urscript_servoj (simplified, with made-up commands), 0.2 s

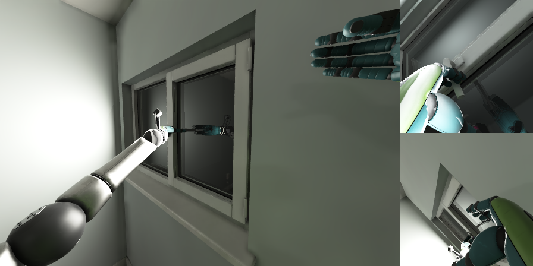R joints 42 118 22 125 90 -29 134, 310 -213 1630, 52 85 10, 79 -53 31, 96, tips 15 -12 123, 21 106 124, 4 106 125, -13 107 122, -28 104 102. L joints 102 4 -62 31 -143 26 -64, 876 38 1476, 66 -75 -1, -75 -65 -9, 96, tips 15 12 123, 21 -106 124, 6 -107 125, -15 -110 121, -28 -104 102. Camera 140 -9 1518, 99 -10 -8, -10 -99 0
right: servoj([0.7387, 2.0669, 0.3913, 2.1898, 1.5702, -0.5112, 2.3420])
right: rq_move(0)
right: set_thumb([0.015, -0.012, 0.123])
right: set_index([0.021, 0.106, 0.124])
right: set_middle([0.004, 0.106, 0.125])
right: set_ring([-0.013, 0.107, 0.122])
right: set_little([-0.028, 0.104, 0.102])
left: servoj([1.7753, 0.0709, -1.0849, 0.5460, -2.4923, 0.4472, -1.1221])
left: rq_move(0)
left: set_thumb([0.015, 0.012, 0.123])
left: set_index([0.021, -0.106, 0.124])
left: set_middle([0.006, -0.107, 0.125])
left: set_ring([-0.015, -0.110, 0.121])
left: set_little([-0.028, -0.104, 0.102])

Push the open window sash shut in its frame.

right: servoj([0.7399, 2.0645, 0.3905, 2.1896, 1.5718, -0.5118, 2.3391])
left: servoj([1.7656, 0.1091, -1.0911, 0.6095, -2.4867, 0.4091, -1.1596])
left: set_middle([0.001, -0.106, 0.125])
left: set_ring([-0.010, -0.105, 0.122])
